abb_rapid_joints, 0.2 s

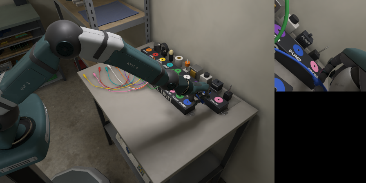R joints 10 48 85 -4 -13, 775 -114 920, 24 -18 -95, 97 2 24, 1, tips 17 35 106, 20 57 108, 7 45 62. Torso joints 624. Base. Camera 349 -540 1537, 23 69 -69, 92 -38 -8
MoveAbsJ [9.6,47.9,84.7,-4.4,-13.1], vmax, fine, tool0;
g_MoveTo 0.7;
Set_thumb [17.3,35.3,105.8];
Set_index [19.9,56.7,107.5];
Set_middle [6.6,45.3,61.7];
Set_torso [624.0];
Set_base [0.0,0.0,0.0];

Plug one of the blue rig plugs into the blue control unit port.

MoveAbsJ [9.8,45.9,87.2,-6.9,-3.5], vmax, fine, tool0;
g_MoveTo 0.4;
Set_thumb [18.9,43.8,101.8];
Set_index [20.6,48.6,103.1];
Set_middle [6.6,45.0,61.6];
